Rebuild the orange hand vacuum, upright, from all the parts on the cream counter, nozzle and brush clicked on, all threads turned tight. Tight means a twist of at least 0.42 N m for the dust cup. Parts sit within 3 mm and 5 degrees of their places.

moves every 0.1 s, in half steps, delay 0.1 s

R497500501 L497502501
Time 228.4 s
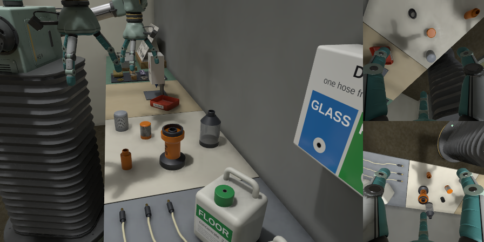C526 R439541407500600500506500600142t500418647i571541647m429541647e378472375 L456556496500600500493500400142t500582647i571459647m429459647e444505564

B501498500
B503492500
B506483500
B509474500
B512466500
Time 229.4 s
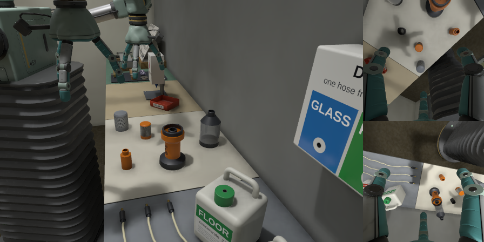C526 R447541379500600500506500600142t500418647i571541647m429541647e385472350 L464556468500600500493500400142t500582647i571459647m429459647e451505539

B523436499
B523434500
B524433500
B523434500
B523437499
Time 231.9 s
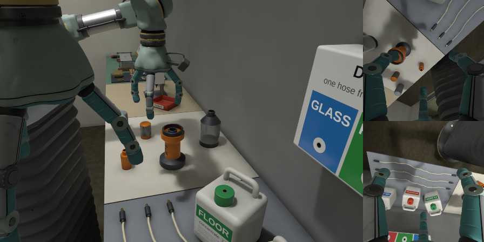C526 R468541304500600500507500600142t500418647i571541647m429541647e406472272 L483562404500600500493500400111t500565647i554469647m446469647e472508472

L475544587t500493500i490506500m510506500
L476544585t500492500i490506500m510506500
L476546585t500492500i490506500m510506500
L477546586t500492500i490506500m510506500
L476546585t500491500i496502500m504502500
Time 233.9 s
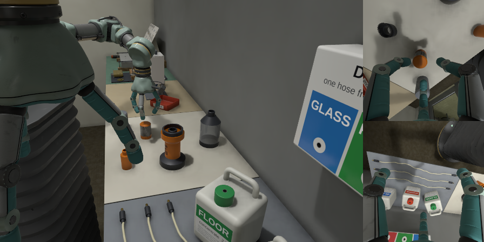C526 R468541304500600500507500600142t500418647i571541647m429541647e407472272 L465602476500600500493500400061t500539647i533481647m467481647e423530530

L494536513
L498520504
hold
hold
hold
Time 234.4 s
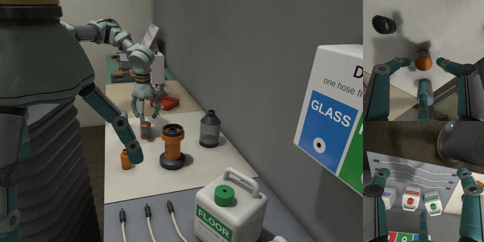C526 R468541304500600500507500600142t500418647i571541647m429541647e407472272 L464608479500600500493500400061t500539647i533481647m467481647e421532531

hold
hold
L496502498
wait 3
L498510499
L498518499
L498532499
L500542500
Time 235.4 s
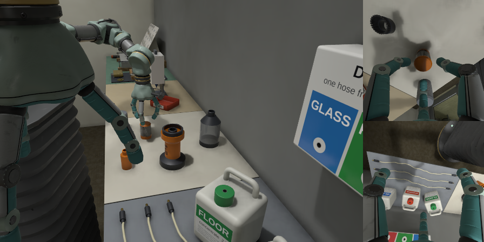C526 R468541304500600500507500600142t500418647i571541647m429541647e407472272 L464609478500600500493500400061t500539647i533481647m467481647e421533531

L500548500
L500548500t500495500i496502500m504502500
L498538499t500494500m504503500
L498528499t500494500i496503500m504503500
Lt500494500i496503500m504503500
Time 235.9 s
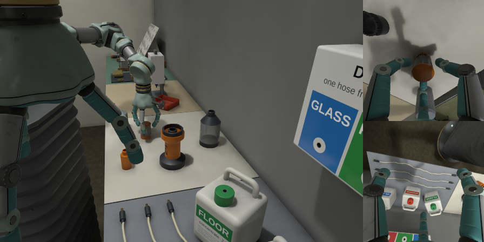C526 R468541304500600500507500600142t500418647i571541647m429541647e407472272 L464618478500600500493500400055t500535647i531482647m469482647e423536530

Lt500494500i496503500m505502500
Lt500494500i495502500m505502500
Lt500494500i495502500m505502500
Lt500499500i498501500m504503500
Lt500494498i493504498m507504498
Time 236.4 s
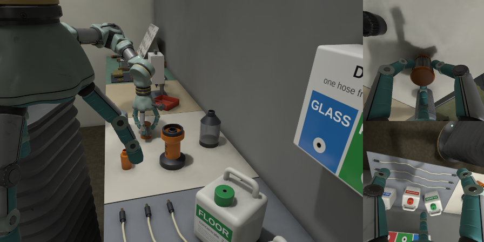C526 R468541304500600500507500600142t500418647i571541647m429541647e407472272 L464620478500600500493500400041t500527647i526485647m475485647e423537530

Lt500485493i482511491m518511491
Lt500477489i472516484m527516484
Lt500476488i471517482m529516482
L497500501i472517483m528516483
L497488501m528516484
L499470497
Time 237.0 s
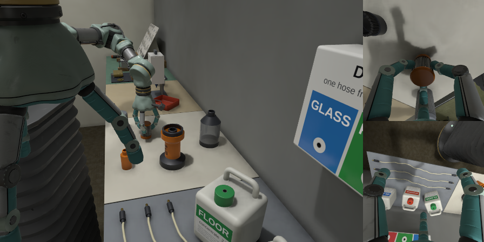C526 R468541304500600500507500600142t500418647i571541647m429541647e407472272 L464620478500600500493500400037t500525646i524486646m477486646e423537530

L507440488i472518484
L515414476
L527402459
L536404444
L544414430
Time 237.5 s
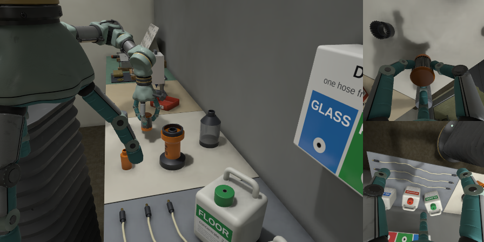C526 R468541304500600500507500600142t500418647i571541647m429541647e407472272 L466607475500600500493500400037t500525646i524486646m477486646e424533529

L550422421
L551426418e588464443
L552428416e586458439
L554430417
L555436415
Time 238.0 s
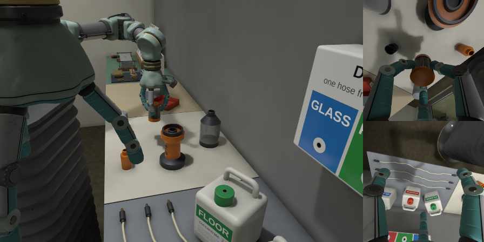C526 R468541304500600500507500600142t500418647i571541647m429541647e407471272 L477589459500600500493500400037t500525646i524486646m477486646e441526519

R497500501 L556442411
L557454409
L555478415
L548502425
L531520448
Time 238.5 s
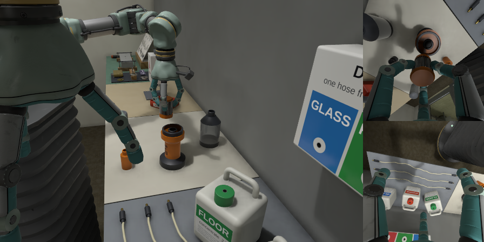C526 R468541304500600500507500600142t500418647i571541647m429541647e407471272 L489578440500600500493500400037t500525646i524486646m477486646e458519503

L516526474
L503520493
hold
L497504501
hold
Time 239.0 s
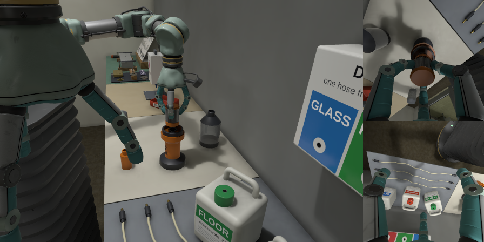C526 R468541304500600500507500600142t500418647i571541647m429541647e406472272 L493581433500600500493500400037t500525646i524486646m477486646e463521496

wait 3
Li472519483m528515483
L499502502
hold
hold
L497518501
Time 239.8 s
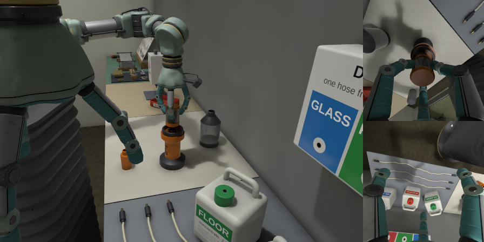C526 R468541304500600500507500600142t500418647i571541647m429541647e406472272 L493581433500600500493500400037t500525646i525486646m477486646e462521496

L498530499
L498534499
L498522499
L497514501
L497512501
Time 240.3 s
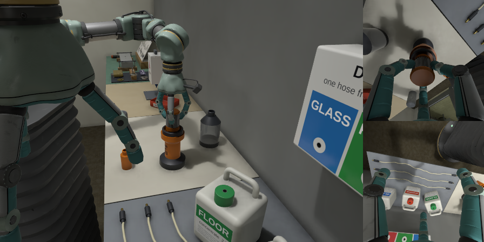C526 R468541304500600500507500600142t500418647i571541647m429541647e406472272 L494586433500600500493500400037t500525646i525486646m477486646e463524496

L497516501
L497520501
L497524501
L497524501i472518483m527516484
L499524502
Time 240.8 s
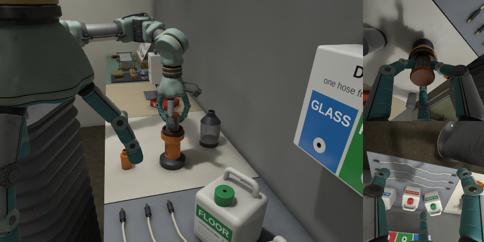C526 R468541304500600500507500600142t500418647i571541647m429541647e406472272 L493589433500600500493500400037t500525646i525486646m478486646e463526496

L499530502
L499532502i471516484
L499534502
hold
hold
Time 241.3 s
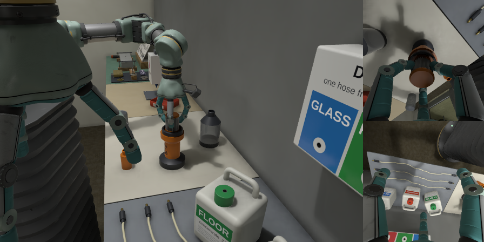C526 R468541304500600500507500600142t500418647i571541647m429541647e407472272 L493589433501600500493500400037t500523645i524484645m477485645e463526496

L498516504t500484493i478514490m521514490
L499502502t500495498i492505498m508505498
L499500502t500501500i500500501m500500501
Lt500501500i501499500m499499500
L499500502t500502500i502498500m498498500
L497496501t500499499i500500499m501500499
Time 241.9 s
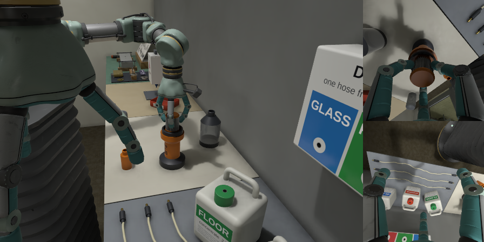C526 R468541304500600500507500600142t500418647i571541647m429541647e407472272 L493589433500600500493500400042t500526645i525484646m474484646e463525496

L499482502t500505500i504498500m497498500
L493468506t500517501i512494501m488494501
L472452529t500520501i513494501m487493501
L445448556t500513501
L421464581
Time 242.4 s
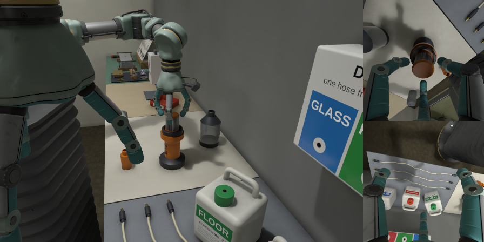C526 R468541304500600500507500600142t500418647i571541647m429541647e406472272 L491583436500600500493500400069t500544646i536478647m464479646e462523498

L409488593
L405510598i501500500
L404522600m499500500
L405528598
L405534598
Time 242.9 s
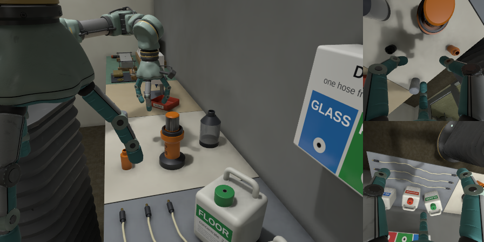C526 R468541304500600500507500600142t500418647i571541647m429541647e406472272 L473582456501600500493500400075t500546647i539477646m461477646e444522517

L405536596
L405536596
L405536596
L405536596
L407538597
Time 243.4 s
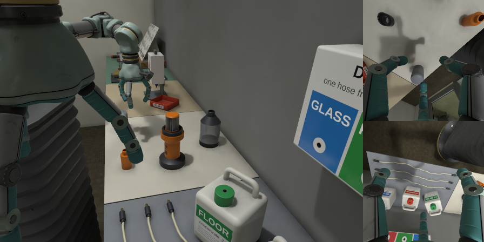C526 R468541304500600500507500600142t500418647i571541647m429541647e407472272 L453589477500600500493500400075t500546647i539477646m461477646e415527533

L409542593
L420550583
L434556565
L458554541
L478544521
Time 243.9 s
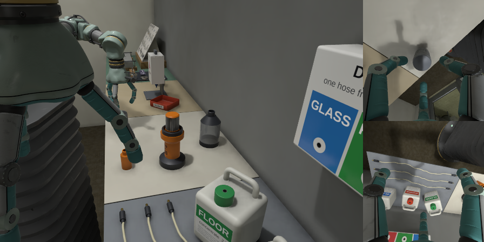C526 R468541304500600500507500600142t500418647i571541647m429541647e407472272 L436599495500600500493500400075t500546647i539477646m461477646e383530538

L493528506
hold
L498504499
hold
hold
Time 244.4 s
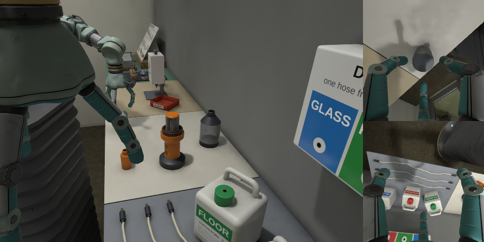C526 R468541304500600500507500600142t500418647i571541647m429541647e407472272 L434604496500600500493500400075t500546647i539477646m461477646e380530538

L498510499
L500522500
L500538500
L500550500
L498558499
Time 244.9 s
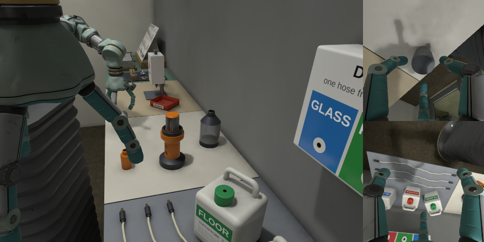C526 R468541304500600500507500600142t500418647i571541647m429541647e407472272 L435607496500600500493500400075t500546647i539477646m461477646e381530538

L498558499t500496500i497502500m503502500
L498546499t500495500i496503500m504502500
L498532499t500495500m504502500
L498518499t500495500i496502500m504502500
Lt500495500i496502500m504503500
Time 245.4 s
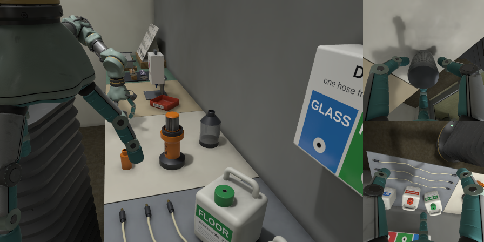C526 R468541304500600500507500600142t500418647i571541647m429541647e407472272 L435617496500600500493500400066t500541647i536480647m464479646e385531538

Lt500495500i496502500m504503500
Lt500495500i496502500m504502500
Lt500495500i496502500m504502500
Lt500499500i500501500m504502500
Lt500495499i494504499m505503499
Lt500486495i482511494m517510494
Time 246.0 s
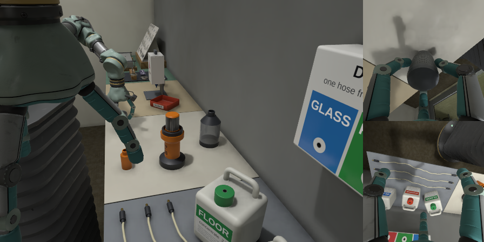C526 R468541304500600500507500600142t500418647i571541647m429541647e407472272 L435618496500600500493500400056t500535647i532481647m469482647e386531538

Lt500477491i471516487m526516488
L498498499t500475490i470517485m529517485
L499486497e490506498
L503468493t500477491
L521440477
